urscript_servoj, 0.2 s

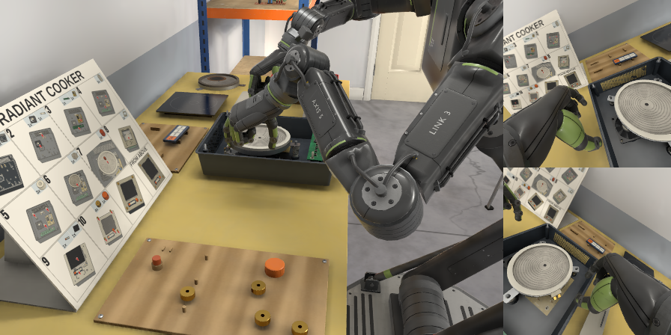R joints 70 55 -83 120 51 -57 65, 463 -132 97, -5 23 -97, 98 21 0, 23, tips 15 20 125, 15 74 126, 6 43 74, -10 40 66, -21 40 59. L joints 35 36 -42 125 28 -90 66, 456 115 98, 3 -26 -97, -99 -11 0, 48, tips 15 -3 124, 15 -87 123, 6 -43 74, -10 -40 66, -22 -39 59. Torso joints 352. Base. Camera 293 965 506, 16 -87 -47, -98 -18 0
servoj([1.2270, 0.9632, -1.4401, 2.0914, 0.8838, -0.9895, 1.1273]) # right
rq_move(193) # right
set_thumb([0.015, 0.020, 0.125]) # right
set_index([0.015, 0.074, 0.126]) # right
set_middle([0.006, 0.043, 0.074]) # right
set_ring([-0.010, 0.040, 0.066]) # right
set_little([-0.021, 0.040, 0.059]) # right
servoj([0.6132, 0.6255, -0.7319, 2.1814, 0.4936, -1.5624, 1.1539]) # left
rq_move(128) # left
set_thumb([0.015, -0.003, 0.124]) # left
set_index([0.015, -0.087, 0.123]) # left
set_middle([0.006, -0.043, 0.074]) # left
set_ring([-0.010, -0.040, 0.066]) # left
set_little([-0.022, -0.039, 0.059]) # left
set_torso([0.352])
set_base([0.000, 0.000, 0.0000])

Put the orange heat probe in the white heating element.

servoj([1.2822, 1.0841, -1.4481, 2.1207, 1.0474, -0.9145, 0.8773]) # right
rq_move(194) # right
set_thumb([0.015, 0.020, 0.124]) # right
set_middle([0.006, 0.043, 0.075]) # right
servoj([0.5849, 0.7775, -0.6663, 2.1061, 0.6583, -1.3635, 0.9329]) # left
rq_move(171) # left
set_thumb([0.016, -0.016, 0.107]) # left
set_index([0.016, -0.077, 0.107]) # left
set_little([-0.021, -0.039, 0.059]) # left
